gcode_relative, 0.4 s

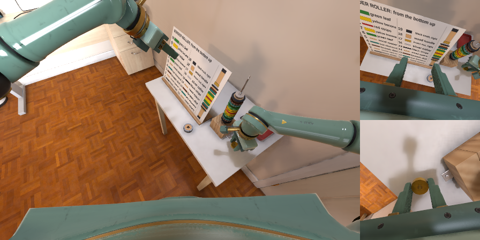R 364 -256 757, 1 0 -100, 99 11 1, 31. L 580 12 1069, 35 -55 -76, -84 -54 0, 48. Base. Camera 147 -3 1329, 53 -2 -85, -5 -100 0

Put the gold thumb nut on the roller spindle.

T1 G91 G1 X9.1 Y-11.0 Z85.0 A0.1 B-0.1 C14.1 S21.0
